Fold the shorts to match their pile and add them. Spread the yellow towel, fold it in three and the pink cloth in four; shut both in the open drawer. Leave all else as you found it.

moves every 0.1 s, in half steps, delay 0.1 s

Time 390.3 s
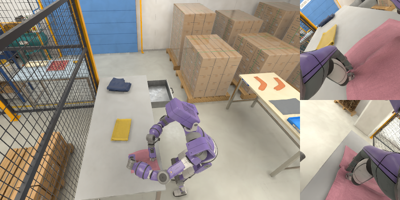C543 R511861434500600500512500401000t515543622i520557625m505556624r488552622e543822520 L464862425499600503514503401001t516457622i520440625m504442624r488445621e529802367

R500474500500502500500 L500474502m500508497r500501501
R500470500 L500470502500502500500
R500468500 L500468504500504498500i500519493r500501500
R500466500 L500468504
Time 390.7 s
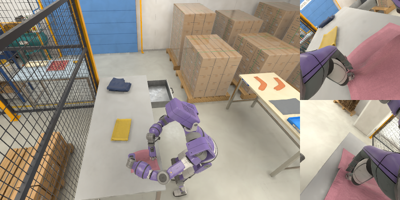C543 R511856434500600500512500401000t515543622i520557625m505556624r488552622e541821520 L464857425499600503513503401001t516457622i520440625m504443624r488446622e529800366

R500466500500502498500 L499468506500502500500
R500466500 L500468504m501509497
R502468500 L500468504m501509496r500501500
R500466500 L499468506i499519492
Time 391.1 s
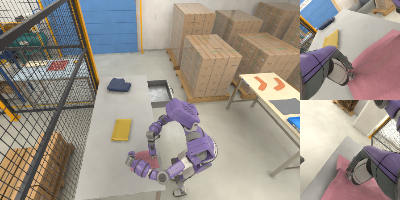C543 R511849434500600500511500401000t515543622i520557625m505556624r488552622e539820520 L464850426500600503511503401001t517457622i521440625m504443625r488446621e528798365

R500466502 L499468506t502475487
R500466502 L499468506
R500468504 L499470508
R500466504 L499470510
